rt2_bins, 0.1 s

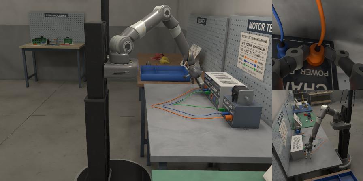R 657 371 60, 46 7 -89, -14 99 0, 22, tips 0 -25 175, 30 123 158, 0 20 178, -30 126 156. Base. Camera 208 -1586 625, -3 95 -30, 100 4 1

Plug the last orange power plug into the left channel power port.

0 128 128 128 128 128 128 215 128 127 128 128 128 128 128 129 128 128 128 128 128 128 128
